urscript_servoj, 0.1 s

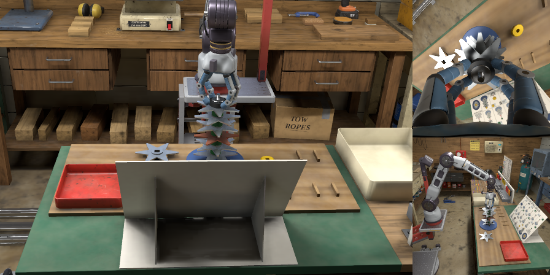R joints 5 21 99 0 60 -65, 810 -47 227, 0 0 -100, 51 86 0, 35, tips 19 -26 146, 18 25 146, -18 25 146, -18 -25 146. Torso joints 422. Base. Camera 2215 -193 844, -88 7 -47, 7 100 3
servoj([0.0885, 0.3661, 1.7318, 0.0028, 1.0395, -1.1292])
rq_move(184)
set_thumb([0.019, -0.026, 0.146])
set_index([0.018, 0.025, 0.146])
set_middle([-0.018, 0.025, 0.146])
set_ring([-0.018, -0.025, 0.146])
set_torso([0.422])
set_base([0.000, 0.000, 0.0000])

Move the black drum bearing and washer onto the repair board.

servoj([0.0885, 0.3487, 1.7042, 0.0028, 1.0841, -1.1288])
rq_move(215)
set_thumb([0.019, -0.018, 0.144])
set_index([0.018, 0.016, 0.143])
set_middle([-0.018, 0.015, 0.143])
set_ring([-0.018, -0.014, 0.143])
